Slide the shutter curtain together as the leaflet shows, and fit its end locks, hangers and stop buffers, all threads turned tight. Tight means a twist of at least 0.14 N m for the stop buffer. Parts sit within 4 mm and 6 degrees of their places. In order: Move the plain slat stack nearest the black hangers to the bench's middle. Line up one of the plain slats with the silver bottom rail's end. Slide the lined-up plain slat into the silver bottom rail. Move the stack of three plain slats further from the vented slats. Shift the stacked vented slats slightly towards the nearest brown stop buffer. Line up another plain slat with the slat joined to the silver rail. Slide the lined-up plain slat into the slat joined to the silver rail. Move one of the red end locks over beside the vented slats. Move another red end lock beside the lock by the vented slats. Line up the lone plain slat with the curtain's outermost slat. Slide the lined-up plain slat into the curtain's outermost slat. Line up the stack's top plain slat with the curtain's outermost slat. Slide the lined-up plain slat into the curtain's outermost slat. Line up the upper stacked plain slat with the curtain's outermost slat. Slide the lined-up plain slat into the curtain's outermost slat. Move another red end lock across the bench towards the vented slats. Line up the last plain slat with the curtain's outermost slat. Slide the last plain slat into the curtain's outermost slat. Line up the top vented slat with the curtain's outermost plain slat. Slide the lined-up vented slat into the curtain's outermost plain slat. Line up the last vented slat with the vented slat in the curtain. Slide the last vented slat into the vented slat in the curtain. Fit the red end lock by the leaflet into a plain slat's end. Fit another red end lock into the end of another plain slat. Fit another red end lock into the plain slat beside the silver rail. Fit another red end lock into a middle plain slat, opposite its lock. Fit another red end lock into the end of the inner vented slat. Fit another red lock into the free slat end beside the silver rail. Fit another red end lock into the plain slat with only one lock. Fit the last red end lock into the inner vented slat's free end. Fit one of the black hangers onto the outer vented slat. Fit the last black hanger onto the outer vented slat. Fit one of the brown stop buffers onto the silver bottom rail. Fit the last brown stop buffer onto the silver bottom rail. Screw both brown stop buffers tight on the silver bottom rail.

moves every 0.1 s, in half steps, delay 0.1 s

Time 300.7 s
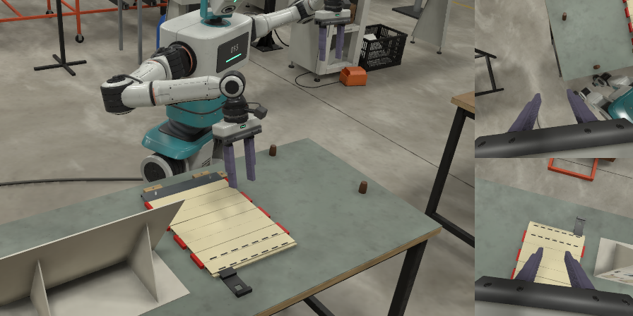C531 R523702565518597482427500432054e438654584 L596675745509598485415500447065e568651818

R500500500 B448497561
L500498500 B454497554
B465498542
L503500497 B480499526
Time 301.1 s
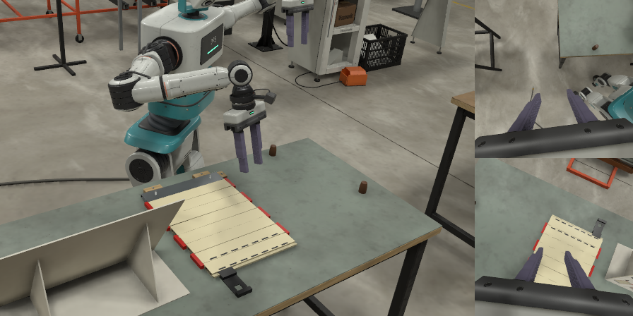C531 R528702585521597485440500420054e442654587 L569674775512598486426500433065e531652840

R503502497 L505502494 B492500506
R501504496 B490500486
R500502497500500500500 L503502497 B477501468
R492498500 L493498499 B462502453
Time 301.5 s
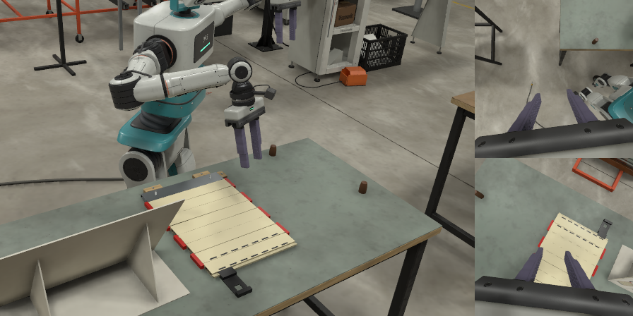C531 R523703586520597485440500420054e432655589 L565675776511598487426499433065e529652839

R489494501 L492496501 B451502442
L498498499 B445503436
B445503436
B450503441
